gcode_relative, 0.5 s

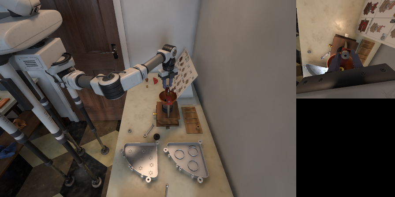R 804 64 232, -1 -1 -100, 88 48 -1, 33. Base. Camera 720 -667 786, -4 74 -67, 100 1 -5

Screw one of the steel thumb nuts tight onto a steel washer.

G91 G1 X0.7 Y0.0 Z-0.3 A0.6 B0.5 C62.3 S0.3
